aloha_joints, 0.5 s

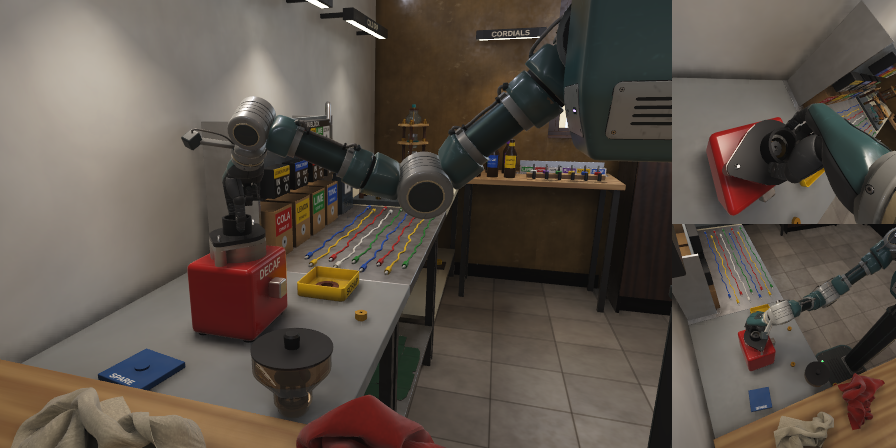R joints 45 4 -22 73 -15 -97 60, 678 -140 939, 0 1 -100, 67 -74 -1, 34, tips 15 13 124, 15 78 125, 6 45 62, -11 43 56, -22 41 51. Torso joints 753. Base. Camera 183 675 1167, 32 -92 -25, -94 -33 -1
[0.778, 0.061, -0.385, 1.279, -0.261, -1.696, 1.053, 0.35, 0.015, 0.013, 0.124, 0.015, 0.078, 0.125, 0.006, 0.045, 0.062, -0.011, 0.043, 0.056, -0.022, 0.041, 0.051, 0.753, 0.000, 0.000, 0.000]

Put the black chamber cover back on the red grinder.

[0.789, 0.061, -0.381, 1.299, -0.260, -1.725, 1.041, 0.38, 0.015, 0.010, 0.124, 0.015, 0.081, 0.126, 0.006, 0.045, 0.062, -0.011, 0.043, 0.056, -0.022, 0.041, 0.051, 0.753, 0.000, 0.000, 0.000]
